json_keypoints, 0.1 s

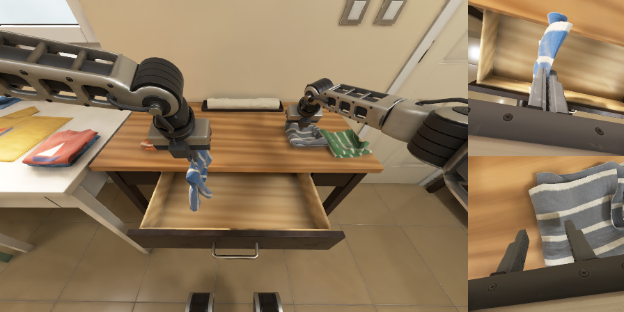R 675 -245 857, 43 0 -90, 0 -100 0, 51. L 411 104 958, 29 0 -96, 0 -100 0, 3. Base. Head 0 46. Camera 121 0 1258, 70 0 -72, 0 -100 0
{"right": {"points": [623.5, -245.3, 965.8, 675.2, -210.1, 857.5, 675.0, -280.9, 857.5]}, "left": {"points": [376.2, 104.2, 1072.9, 410.9, 92.8, 958.0, 410.8, 115.6, 958.0]}, "base": [0.0, 0.0, 0.000], "head": [0.000, 0.799]}

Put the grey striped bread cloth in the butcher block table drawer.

{"right": {"points": [625.2, -246.2, 957.4, 677.6, -211.0, 849.4, 677.4, -281.8, 849.4]}, "left": {"points": [373.7, 84.6, 1049.0, 408.5, 74.2, 934.2, 408.4, 94.2, 934.1]}, "base": [-0.2, 0.0, 0.000]}
